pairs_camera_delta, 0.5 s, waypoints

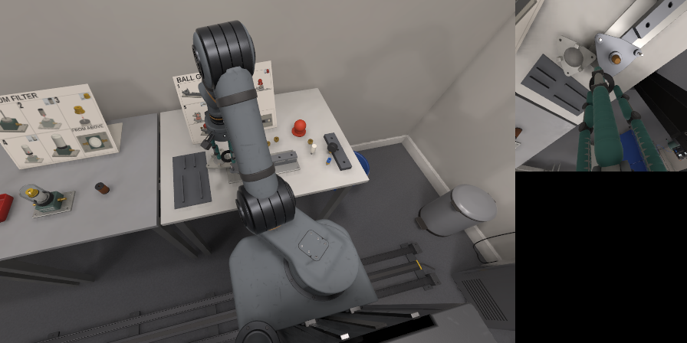R -115 -65 858, -1 51 86, 97 -19 12, 53. Camera 843, 0 -52 -85

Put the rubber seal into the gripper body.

position x=+53 y=+7 z=+43 rotation rx=-0.1 ry=+0.3 rz=-0.1 grip=-3
